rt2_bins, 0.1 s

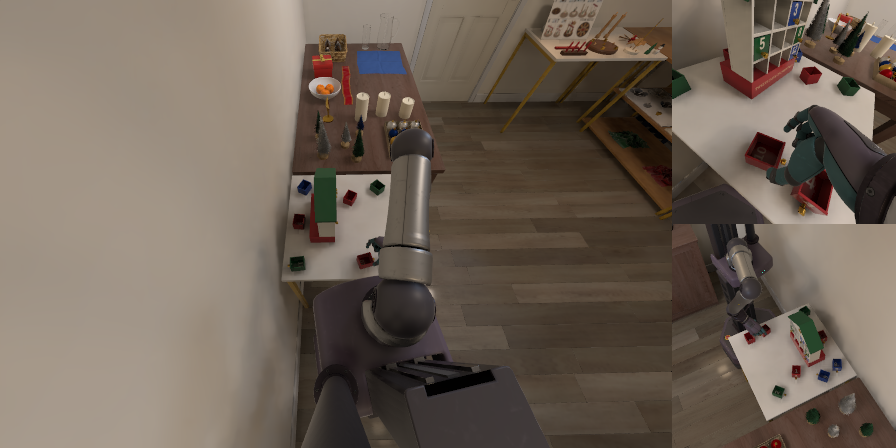R 324 -69 67, -4 38 -93, 100 10 0, 44, tips 15 6 124, 15 87 125, 7 43 74, -10 40 66, -22 39 59. Base. Camera 8 140 934, 49 -9 -87, -19 -98 0

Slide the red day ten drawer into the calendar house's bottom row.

0 128 128 128 128 128 128 139 128 128 128 128 128 128 128 128 128 128 128 128 128 128 128 128 128 128
